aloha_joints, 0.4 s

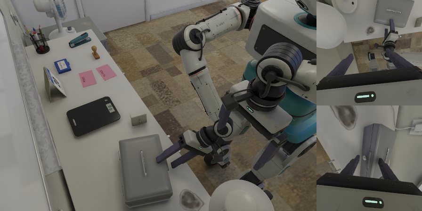R joints 93 -6 -131 93 -130 77 -133, 522 -28 64, 69 -23 -69, 65 -23 72, 75. L joints 116 36 -93 102 113 -98 67, 414 142 344, 0 0 -100, 0 -100 0, 128. Torso joints 344. Camera 754 316 856, -33 -58 -75, -87 49 0
[2.029, 0.633, -1.624, 1.787, 1.980, -1.702, 1.175, 1.00, 1.622, -0.106, -2.294, 1.620, -2.276, 1.340, -2.323, 0.58, 0.344]

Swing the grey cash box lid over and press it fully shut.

[2.033, 0.633, -1.621, 1.788, 1.983, -1.706, 1.176, 1.00, 1.724, -0.045, -2.219, 1.726, -2.160, 1.317, -2.390, 0.88, 0.343]
